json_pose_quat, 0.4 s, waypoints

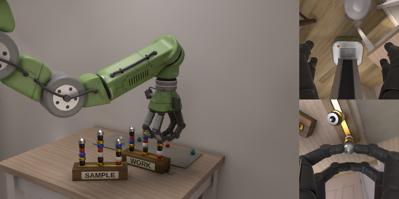R 224 -589 917, -1 0 -100, 47 -88 0, 13, tips 19 -14 130, 18 15 130, -18 6 129, -18 -4 129. L 459 -10 987, 0 0 -100, 0 -100 0, 126, tips 18 74 147, 18 -74 147, -18 -74 147, -18 74 147. Base. Camera -658 -377 1253, 96 -18 -23, -18 -98 3
{"right": {"position": [0.224, -0.589, 0.917], "rotation": [0.002, -0.971, -0.241, 0.002], "gripper": 0.013, "thumb": [0.019, -0.014, 0.130], "index": [0.018, 0.015, 0.130], "middle": [-0.018, 0.006, 0.129], "ring": [-0.018, -0.004, 0.129]}, "left": {"position": [0.459, -0.010, 0.987], "rotation": [0.001, -1.000, 0.000, 0.001], "gripper": 0.126, "thumb": [0.018, 0.074, 0.147], "index": [0.018, -0.074, 0.147], "middle": [-0.018, -0.074, 0.147], "ring": [-0.018, 0.074, 0.147]}, "base": [0.000, 0.000, 0.000]}

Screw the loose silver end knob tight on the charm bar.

{"right": {"position": [0.222, -0.583, 0.918], "rotation": [-0.002, -0.999, -0.042, 0.002], "gripper": 0.000, "thumb": [0.019, 0.001, 0.121], "index": [0.018, -0.007, 0.117], "middle": [-0.018, -0.014, 0.115], "ring": [-0.018, 0.016, 0.114]}}
